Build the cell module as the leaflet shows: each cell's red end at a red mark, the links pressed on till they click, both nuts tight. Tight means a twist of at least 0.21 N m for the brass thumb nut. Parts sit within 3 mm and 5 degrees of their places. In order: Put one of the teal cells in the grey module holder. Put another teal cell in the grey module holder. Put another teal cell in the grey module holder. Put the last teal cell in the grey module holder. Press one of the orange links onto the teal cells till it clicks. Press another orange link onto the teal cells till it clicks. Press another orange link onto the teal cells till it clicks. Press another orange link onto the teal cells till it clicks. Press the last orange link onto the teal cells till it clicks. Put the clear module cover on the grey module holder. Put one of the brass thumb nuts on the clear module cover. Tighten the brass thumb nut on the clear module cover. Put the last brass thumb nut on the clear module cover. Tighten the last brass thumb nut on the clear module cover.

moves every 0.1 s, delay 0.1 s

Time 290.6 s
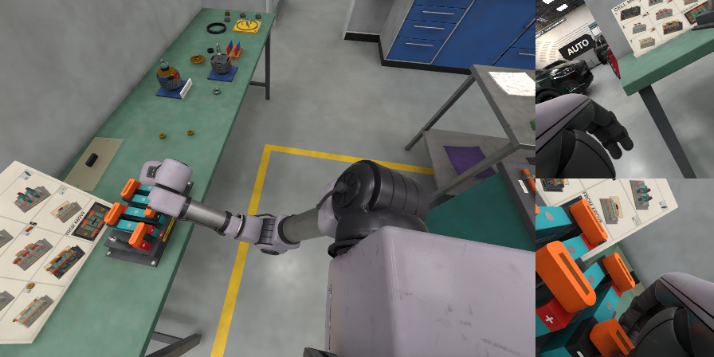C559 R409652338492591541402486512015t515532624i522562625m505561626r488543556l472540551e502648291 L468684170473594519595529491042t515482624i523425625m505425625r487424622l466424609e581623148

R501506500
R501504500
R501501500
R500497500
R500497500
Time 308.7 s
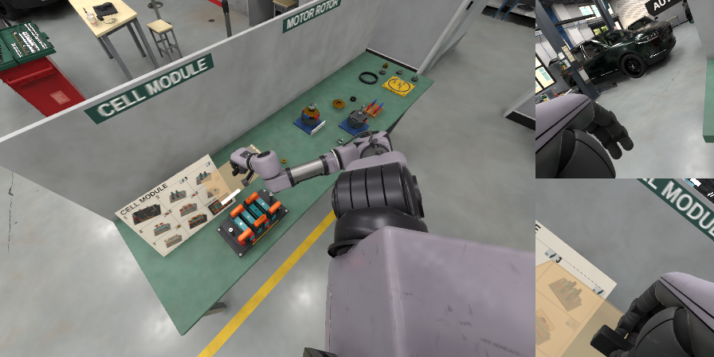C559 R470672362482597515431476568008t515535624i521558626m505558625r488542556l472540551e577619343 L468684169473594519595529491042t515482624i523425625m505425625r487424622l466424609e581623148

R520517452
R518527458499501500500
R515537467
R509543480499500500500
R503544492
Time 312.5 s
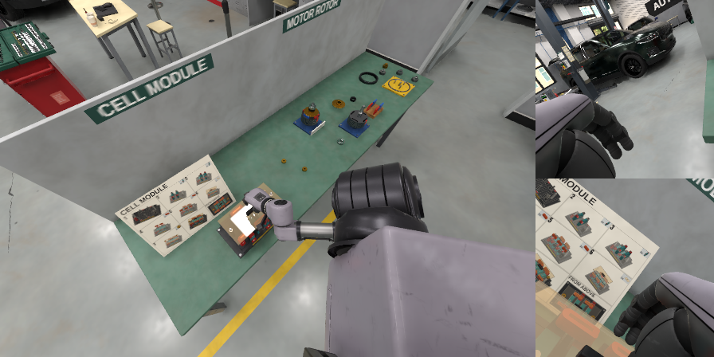C559 R481699336481597517432475569022t515528624i522565626m505566625r489541562l473539556e584643292 L468684170473594519595529491042t515482624i523425625m505425625r487424622l466424609e581623148

R501496498507500506500t500491500i501509500m500509500
R501498498505500505500t500494500m500505500l500499502
Rr500500501
hold
hold
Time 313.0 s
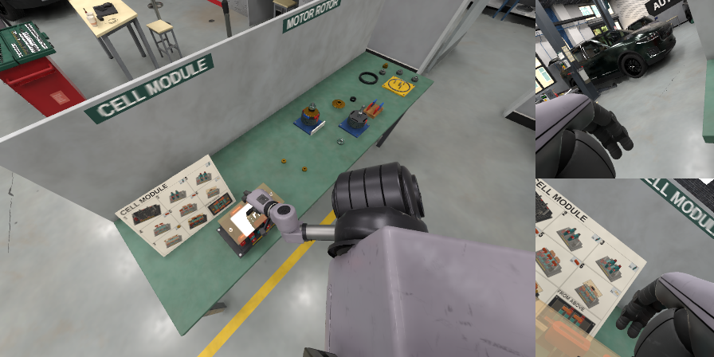C559 R481697336473593526435463566040t515519624i523574626m505574625r489540566l473537560e587642291 L468684170473594519595529491042t515482624i523425625m505425625r487424622l466424609e581623148

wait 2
B496498502
B489493506
B481488511
B474483516
B467478520
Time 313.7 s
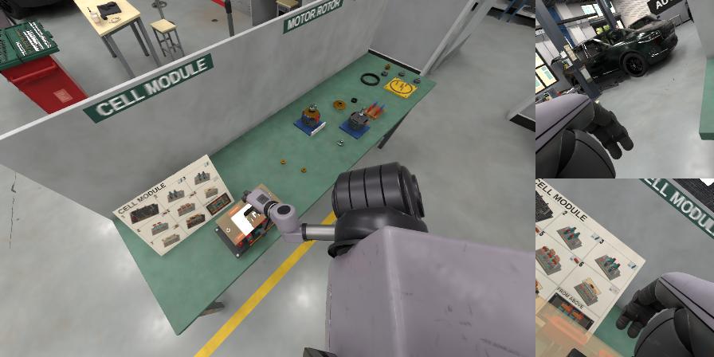C559 R481697336473593526435463566040t515519624i523575626m505574625r489540566l473537560e586642291 L468684170473594519595529491042t515482624i523425625m505425625r487424622l466424609e579623147

B460473524
B455470527
B450467529
B447465531
B444462534
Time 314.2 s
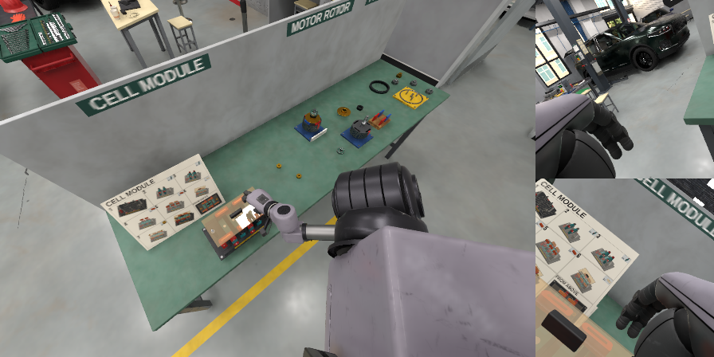C559 R481697336473593526435463566040t515519624i523575626m505574625r489540566l473537560e585642290 L468684169473594519595529491042t515482624i523425625m505425625r487424622l466424609e577623146

B443460535
B440459536
B442460535
B443461535
B444462534
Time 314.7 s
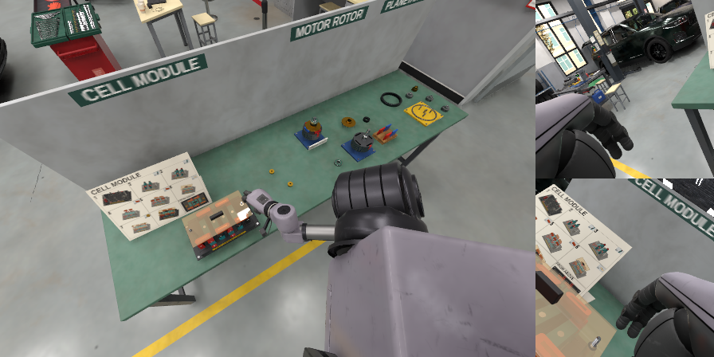C559 R481697336473593525435463566040t515519624i523575626m505574625r489540566l473537560e584642290 L468684169473594519595529491042t515482624i523425625m505425625r487424622l466424609e576623146

B447464532
B452467529
B456471526
B462475523
B468479519
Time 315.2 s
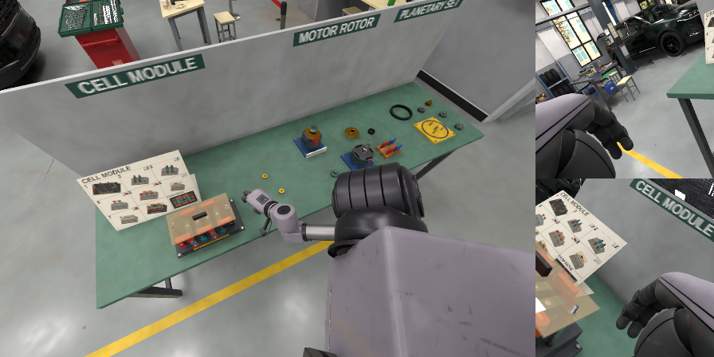C559 R481697336473593526435463566040t515519624i523575626m505574625r489540566l473537560e585642290 L468684170473594519595529491042t515482624i523425625m505425625r487424622l466424609e578623147

B475484515
B484489510
B492494505
R498500500
hold
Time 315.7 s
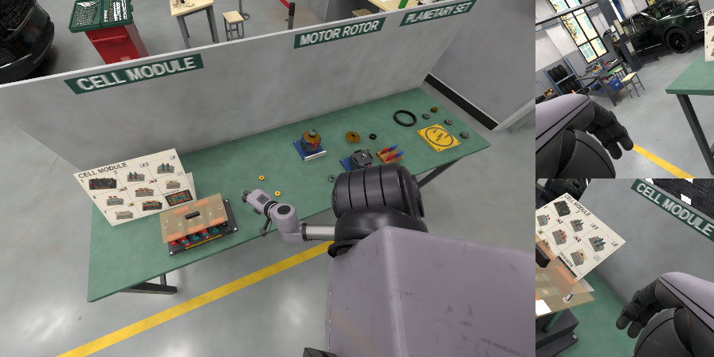C559 R481697336473593526435463566040t515519624i523575626m505574625r489540566l473537560e587642291 L468684170473594519595529491042t515482624i523425625m505425625r487424622l466424609e581623148

hold
hold
hold
R505505507499502499500
R512512515498505498500
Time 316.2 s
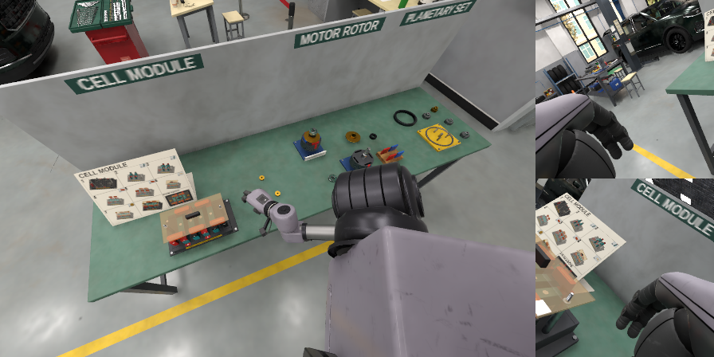C559 R481697336473593525435463566040t515519624i523575626m505574625r489540566l473537560e587642292 L468684170473594519595529491042t515482624i523425625m505425625r487424622l466424609e581623148

R519519523497507497500
R522523528497509496500
R525526532497510496500
R527527534497511496500
R529528535496511496500
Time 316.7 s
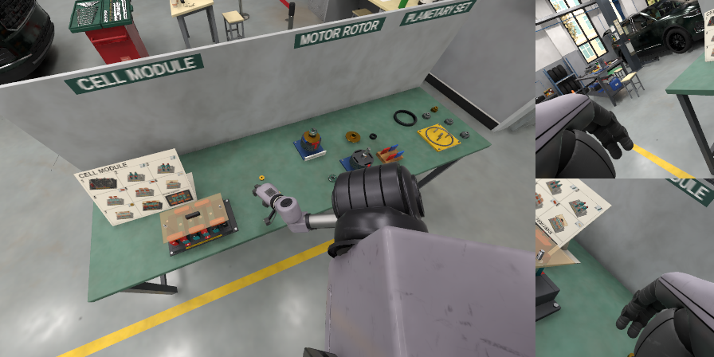C559 R492708350482596523443471577040t515519624i523575626m505574625r489540566l473537560e588639302 L468684170473594519595529491042t515482624i523425625m505425625r487424622l466424609e581623148

R527527534495511496500
R526528534493511495500
R524528533491510494500
R522527530489509494500
R519525525488507495500
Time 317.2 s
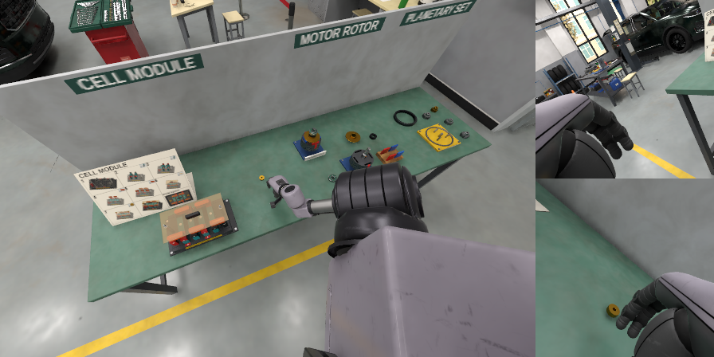C559 R507724368494599512458486590040t515519624i523575626m505574625r489540566l473537560e585636314 L468684170473594519595529491042t515482624i523425625m505425625r487424622l466424609e581623148

R513522517490505496500
R508518510494503497500
R503511504497502498500
hold
hold
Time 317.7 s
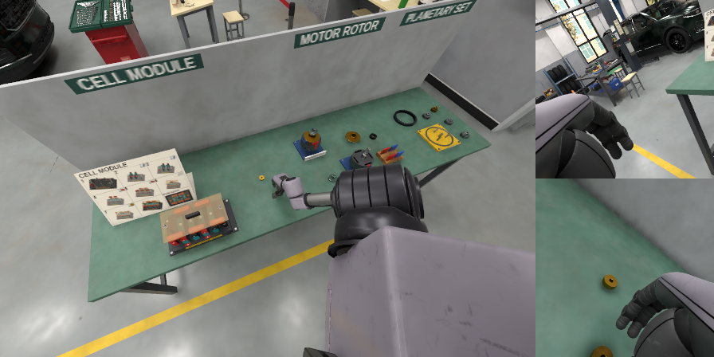C559 R512733374500600499464501593040t515519624i523575626m505574625r489540566l473537560e580638318 L468684170473594519595529491042t515482624i523425625m505425625r487424622l466424609e581623148

hold
R501509501501500500500
R501519501
R500521499
R500517499t500502500i500498500m500498500
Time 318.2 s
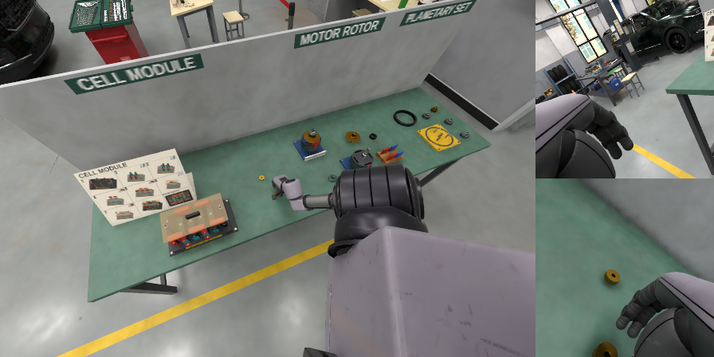C559 R512738374500600500464500593040t515519624i523575626m505574625r489540566l473537560e577640317 L468684170473594519595529491042t515482624i523425625m505425625r487424622l466424609e581623148

R501514501t500506500i499494500m500495500
R500513500t500509500i499491500m500492500
R500508499t500510500i499494500m500490500
Rt500504500i499494500m500495500
Rt500499500i500498500
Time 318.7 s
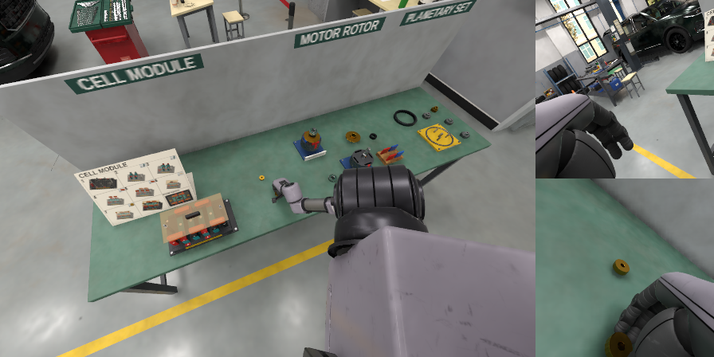C559 R512744374500600500464500593024t515528625i522567626m505565625r489540566l473537560e572644314 L468684169473594519595529491042t515482624i523425625m505425625r487424622l466424609e581623148

Rt501510497i499493498m500496498r500500499l500500499
Rt502523493i499488496m500491496r500500497l500500497
Rt504531488i499485494m500487494
Rt504529489i499484495r500500497l500500497
Rt504529489i499483495m500487495r500500497l500500498
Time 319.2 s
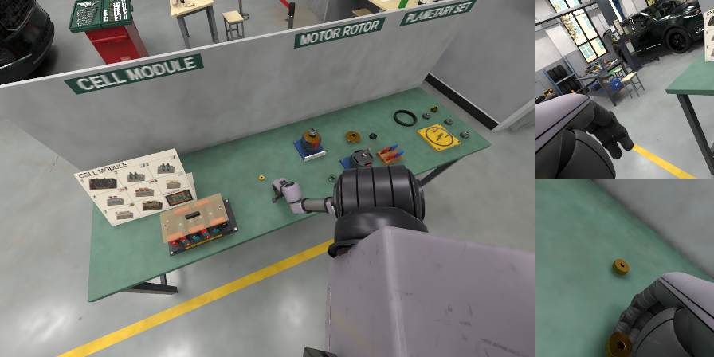C559 R512744374500600500464500593020t514530624i522566625m505563624r489540563l473537557e572644314 L468684170473594519595529491042t515482624i523425625m505425625r487424622l466424609e581623148

R500498500l500500498
R500495500t504527489r500500497l500500498
R500489501t504525491i499484495m500489496l500501498
R500485501t504523492i499486495m500491496r500501497l500501498
R500483501t503521493i499487496l500501498
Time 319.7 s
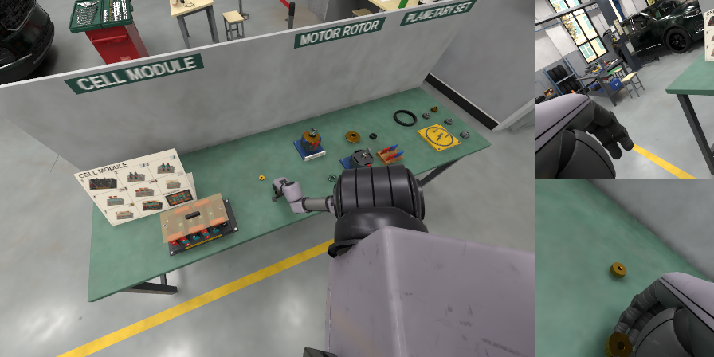C559 R512741374500600500464500593020t514530624i522566626m505563625r489540559l473538554e574643315 L468684169473594519595529491042t515482624i523425625m505425625r487424622l466424609e581623148

R500484500t503519494m500492497r500501498
R500490499t503518494i499488496m500493497r500501498l500501499
R500496500r500501499l500501499
Rt503518495i499488497r500501499
Rt503520494i499488496l500501499
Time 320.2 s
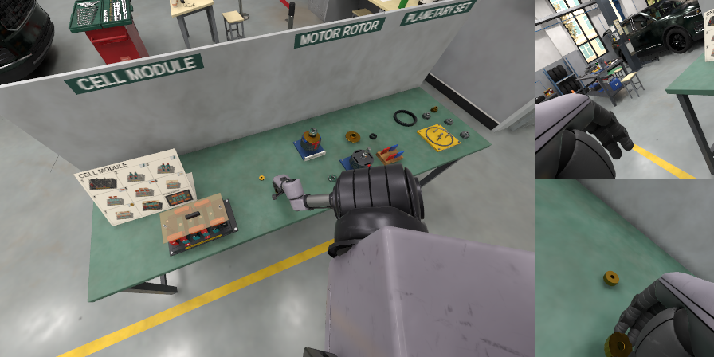C559 R512736374500600500464500593020t515529624i522566625m505563625r488542556l472539551e578639317 L468684169473594519595529491042t515482624i523425625m505425625r487424622l466424609e581623148

Rt503521493i499487496m500492497r500501500
Rt502521493
R499500500
hold
hold
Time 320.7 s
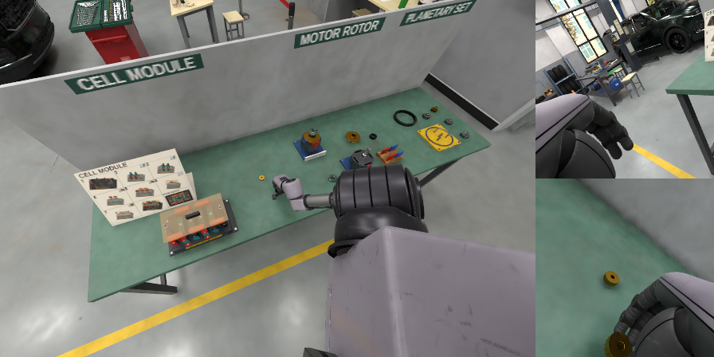C559 R512736374500600500464500593020t514529624i522565625m505563625r488543556l472540551e578639317 L468684170473594519595529491042t515482624i523425625m505425625r487424622l466424609e581623148

hold
R492495496500497500500
R482490492500494500500
R472485487500491500500
R465481483500489500500
R461478481500488500500
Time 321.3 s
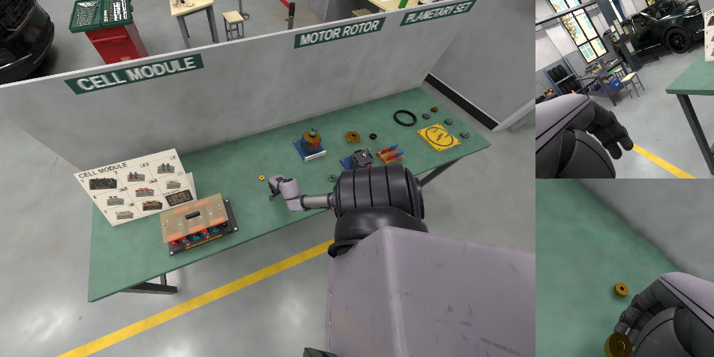C559 R505732371500600500457500590020t514529624i522565625m505563625r488543556l472540551e577640317 L468684170473594519595529491042t515482624i523425625m505425625r487424622l466424609e581623148

R458477480500487500500
R457477480500486500500
R457477480500486500500
R459477480499487500500
R459477480499487500500
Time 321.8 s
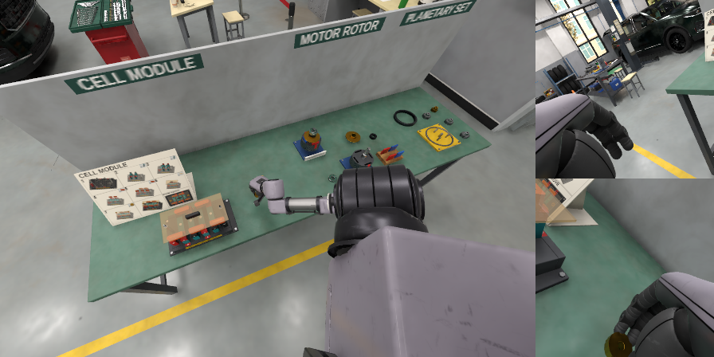C559 R484720360500600501437499577020t514529624i522565625m505563625r488543556l472540551e572644314 L468684170473594519595529491042t515482624i523425625m505425625r487424622l466424609e581623148

R458476480500487500500
R457477480500487500500
R458478479500486500500
R458479480500486500500
R460483481500487500500
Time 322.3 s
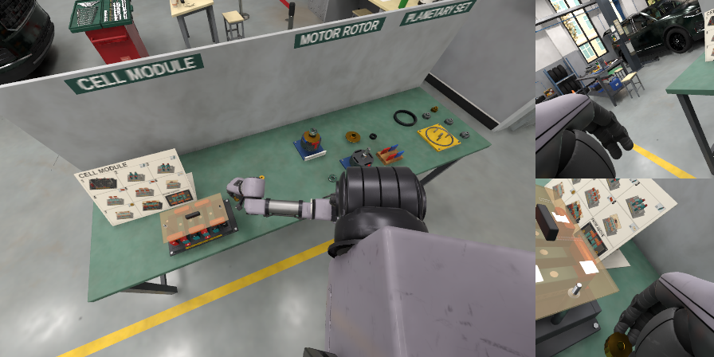C559 R462708350500600501420500560020t514529624i522565625m505563625r488543556l472540551e559650309 L468684170473594519595529491042t515482624i523425625m505425625r487424622l466424609e581623148

R463488483499489500500
R474498487499492500500
R483505492500494500500t504520493m500493497
R492506496
hold
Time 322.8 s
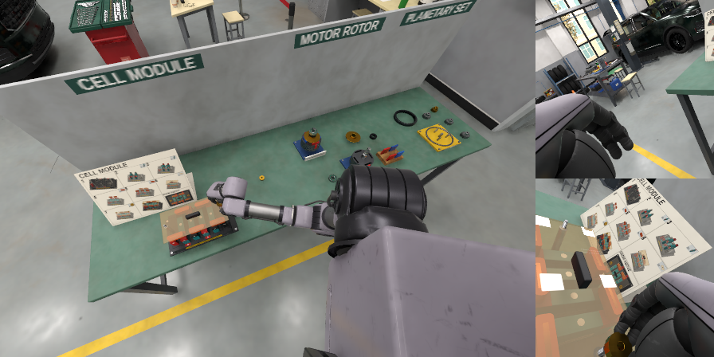C559 R446704342500600501410500544020t515529624i522565625m505563625r488543556l472540551e544654304 L468684170473594519595529491042t515482624i523425625m505425625r487424622l466424609e581623148

R500500500
Rt503522493i499486496m500492497
hold
R501502500
R501505500499500500500
R501507500
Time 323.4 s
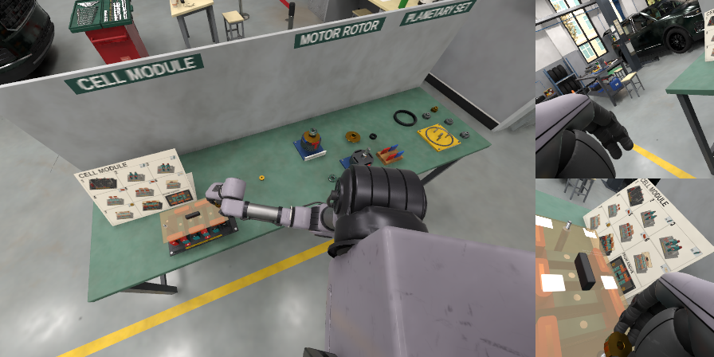C559 R445705342500600501410500544020t515529624i522566626m505563625r488543556l472540551e543654304 L468684170473594519595529491042t515482624i523425625m505425625r487424622l466424609e581623148

R500506500t502520493m500493497
R500505500
R500505500
R500506500
R500505500
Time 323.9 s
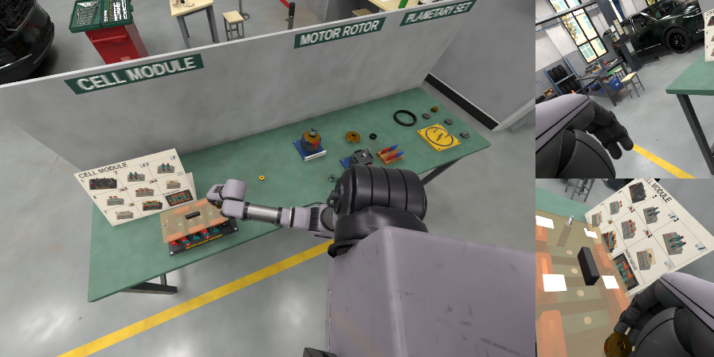C559 R445708341500600500410500544020t515529624i522566626m505563625r488543556l472540551e543654303 L468684170473594519595529491042t515482624i523425625m505425625r487424622l466424609e581623148

R500503500
hold
hold
R501501499500523500500t503518495i499488496m500494498
R501501499500546500500t502516496i499489497m500495499
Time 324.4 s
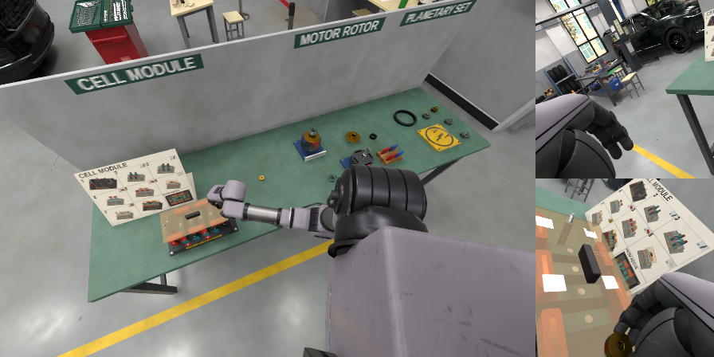C559 R445710342500600500412500547020t515529624i522566626m505563624r488543556l472540551e543654303 L468684170473594519595529491042t515482624i523425625m505425625r487424622l466424609e581623148

R500502499500556500500t502514496i499490497m500496499
R500502499500558499500t502513496
R500501499500558499500t502513497m500497499
R500501499500556499500t502512497i499491498
R500501499500557499500t503514497
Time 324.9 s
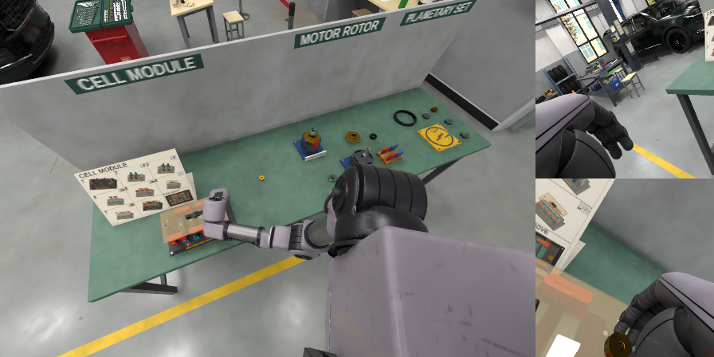C559 R445710341499600499492501600021t514528624i522565625m505563625r488543556l472540551e527656289 L468684170473594519595529491042t515482624i523425625m505425625r487424622l466424609e581623148

R499501499500559498500t503514496
R500502500500557498500
R500502500500558498500t502510497i499493498
R500501500500557499500t501503500i500498500m500499500
R500501501499550499500t500500501i500501500m500501500
